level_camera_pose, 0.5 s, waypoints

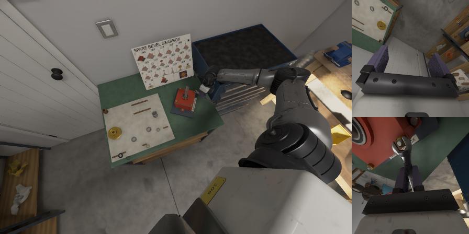R 185 692 443, -11 98 -16, 63 20 75, 13. L -510 195 -105, 0 100 0, -71 0 -71, 94. Base. Head -45 68. Camera 1627, 0 93 37, 100 0 0
R546673361489598484563520575013 L372549224500600500429500429094 B500500500 E500500

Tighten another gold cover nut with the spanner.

R546673361501600499563500577008 L373549224
